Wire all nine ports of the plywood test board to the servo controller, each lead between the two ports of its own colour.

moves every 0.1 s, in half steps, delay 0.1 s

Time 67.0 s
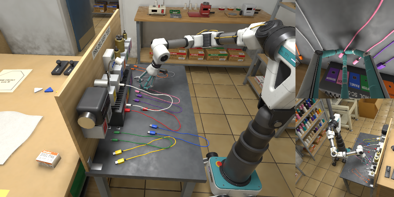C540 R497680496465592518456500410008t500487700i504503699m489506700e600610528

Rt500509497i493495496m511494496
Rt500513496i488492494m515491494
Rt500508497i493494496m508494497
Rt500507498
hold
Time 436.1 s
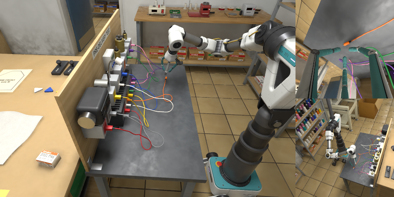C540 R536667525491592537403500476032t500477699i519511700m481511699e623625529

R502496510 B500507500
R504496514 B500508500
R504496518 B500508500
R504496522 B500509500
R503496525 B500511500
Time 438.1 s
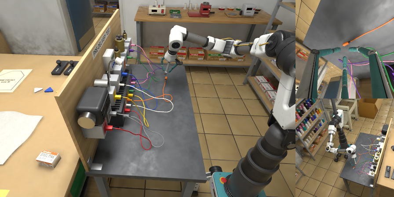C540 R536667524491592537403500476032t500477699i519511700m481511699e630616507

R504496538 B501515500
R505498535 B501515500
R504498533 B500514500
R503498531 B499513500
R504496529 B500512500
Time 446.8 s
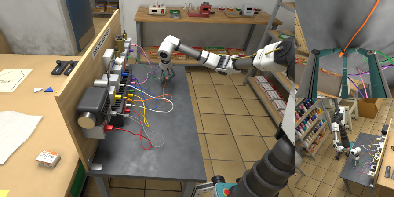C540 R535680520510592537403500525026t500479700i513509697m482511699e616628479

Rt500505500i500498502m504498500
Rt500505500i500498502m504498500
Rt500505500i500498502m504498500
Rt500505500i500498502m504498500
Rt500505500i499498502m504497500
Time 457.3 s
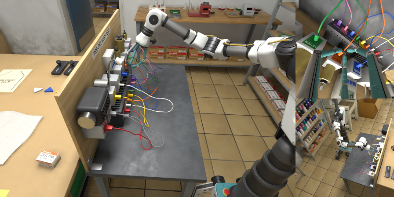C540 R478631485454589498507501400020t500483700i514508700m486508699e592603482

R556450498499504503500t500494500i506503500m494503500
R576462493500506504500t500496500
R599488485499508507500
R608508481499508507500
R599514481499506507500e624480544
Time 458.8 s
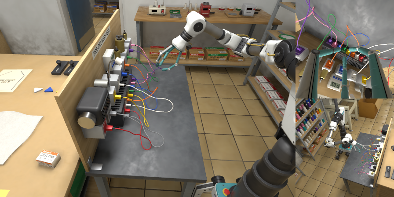C540 R522630479443582503495500400032t500478700i519511700m480511699e642608493

hold
hold
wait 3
R500498496
hold
hold
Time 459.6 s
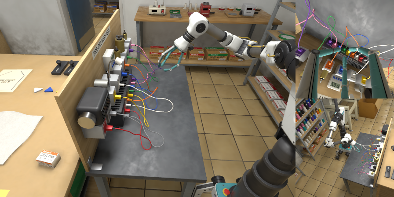C540 R524631479443582503494500400032t500478700i519511700m480511699e643610492

hold
R490488487503486497500
R476480480503472492500
R464474475504462489500
R461474474504460489500
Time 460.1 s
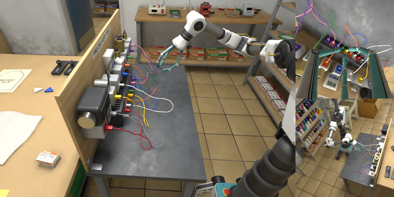C540 R521629477446584498505501400032t500478700i519511700m480511699e641606494

R466474474505462491500
R468478479506466493500e452456507
R468480478506466493500e438500494
R464482475505462491500
R458480471504460489500
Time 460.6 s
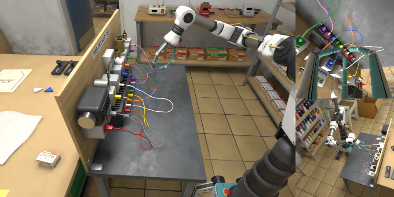C540 R514625471454588488532503405032t500478700i519511700m480511699e630593497

R456480467504458489500
R456480467507458490500
R458482466507458490500
R458484466507458490500
R457486465507460490500
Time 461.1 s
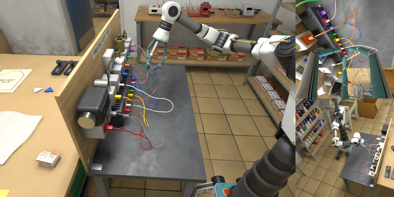C540 R505622464468592478561502421032t500478700i519511700m480511699e608599490

R458490466507460490500e421476468
R462490469505462491500e432466472
R472492478504470494500e451468481
R484494485503484497500
hold
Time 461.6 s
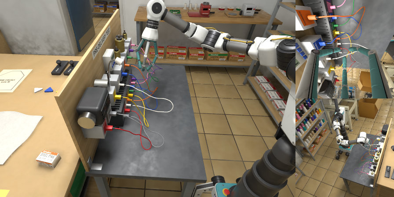C540 R497621458481595474581500442032t500478700i519511700m480511699e590594483

R501496497
hold
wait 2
R514494498500514500500e519494513
R525492497500528500500e538490524
R534490497500538500500e547488529
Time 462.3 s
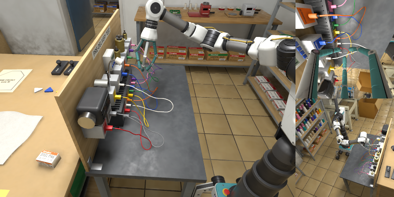C540 R497621458481595475580500441032t500478700i519511700m480511699e590593483

R536488497500540500500
R534490497502540499500
R534490497502540499500
R534490497500540500500
R532490498499542498500
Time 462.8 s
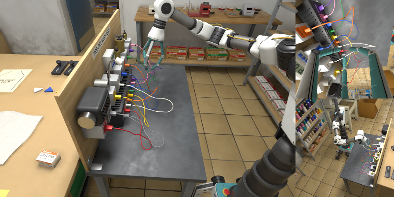C540 R503619458475595482559500419032t500478700i519511700m480511699e599591489

R531490497499540498500
R531490497499540498500
R533490496500540500500
R534490497502542499500
R533490496502540499500
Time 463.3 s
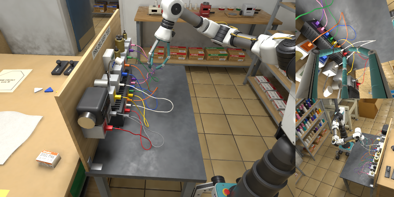C540 R510618459471595491531500405032t500478700i519511700m480511699e606589492

R531490497499540498500
R531490497499540498500
R530490497499538498500
R521492497502526499500
hold
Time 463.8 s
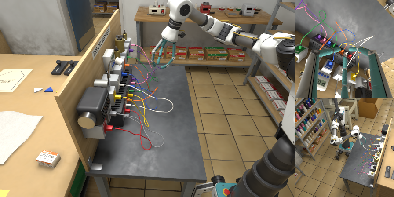C540 R517616459470596500500500400032t500478700i519511700m480511699e609587494

hold
hold
hold
hold
hold
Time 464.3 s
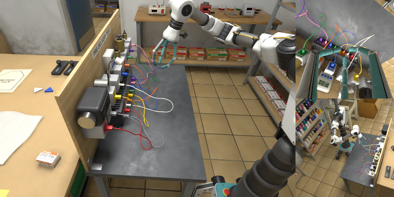C540 R518616459471596502494501400032t500478700i519511700m480511699e610587494

hold
hold
hold
hold
hold
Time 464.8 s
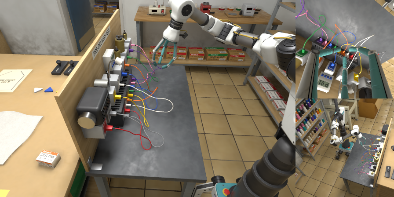C540 R518616459471596502494501400032t500478700i519511700m480511699e609587494

done
